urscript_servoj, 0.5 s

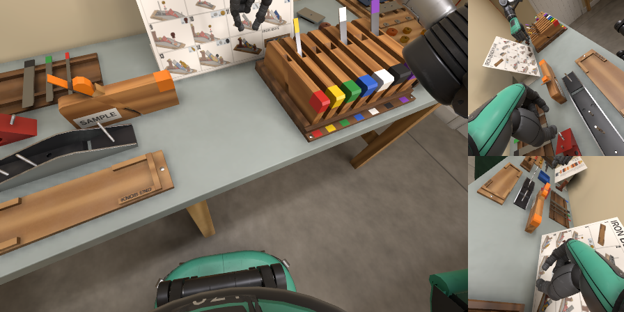R joints 93 23 -59 51 99 -89 -64, 644 -117 931, 1 -1 -100, 1 100 -1, 8, tips 15 30 125, 16 63 125, 6 44 74, -10 40 66, -22 39 60. L joints 67 82 -37 90 118 -89 -60, 473 405 970, 1 -1 -100, -35 94 -1, 16, tips 15 -25 125, 15 -68 125, 7 -43 74, -10 -41 66, -21 -39 60. Torso joints 172. Base. Camera 167 -10 1196, 48 -9 -87, -14 -99 3
servoj([1.6312, 0.4068, -1.0288, 0.8841, 1.7206, -1.5591, -1.1132]) # right
rq_move(233) # right
set_thumb([0.015, 0.030, 0.125]) # right
set_index([0.016, 0.063, 0.125]) # right
set_middle([0.006, 0.044, 0.074]) # right
set_ring([-0.010, 0.040, 0.066]) # right
set_little([-0.022, 0.039, 0.060]) # right
servoj([1.1756, 1.4263, -0.6518, 1.5722, 2.0615, -1.5558, -1.0393]) # left
rq_move(214) # left
set_thumb([0.015, -0.025, 0.125]) # left
set_index([0.015, -0.068, 0.125]) # left
set_middle([0.007, -0.043, 0.074]) # left
set_ring([-0.010, -0.041, 0.066]) # left
set_little([-0.021, -0.039, 0.060]) # left
set_torso([0.172])
set_base([0.000, 0.000, 0.0000])

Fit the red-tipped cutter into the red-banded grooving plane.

servoj([1.6304, 0.4079, -1.0283, 0.8838, 1.7209, -1.5585, -1.1148]) # right
set_index([0.015, 0.063, 0.125]) # right
set_little([-0.022, 0.039, 0.059]) # right
servoj([1.1770, 1.4243, -0.6519, 1.5732, 2.0588, -1.5568, -1.0367]) # left
rq_move(215) # left
set_thumb([0.015, -0.024, 0.125]) # left
set_ring([-0.010, -0.040, 0.066]) # left
set_little([-0.021, -0.040, 0.060]) # left
set_base([-0.007, 0.013, 0.2346])
